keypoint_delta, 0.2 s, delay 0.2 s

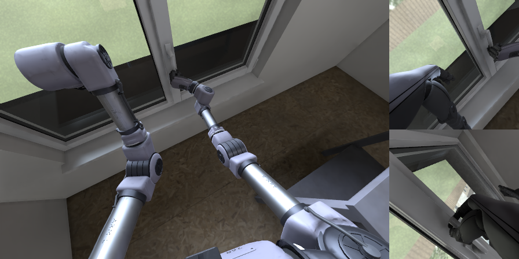R -112 491 573, -35 -18 92, -93 -1 -36, 0, tips 11 39 123, 21 49 123, 5 46 61, -12 43 55, -28 40 51. L -282 370 316, 0 100 0, 27 0 -96, 96, tips 15 12 123, 26 -105 124, 5 -106 125, -16 -106 122, -40 -102 103. Base. Camera 1412, 0 91 42, 100 0 0

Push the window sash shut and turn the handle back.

R511506471520501508479501493t505479501i502526501m500499507r500496508l500499505 L500500500 B500500500
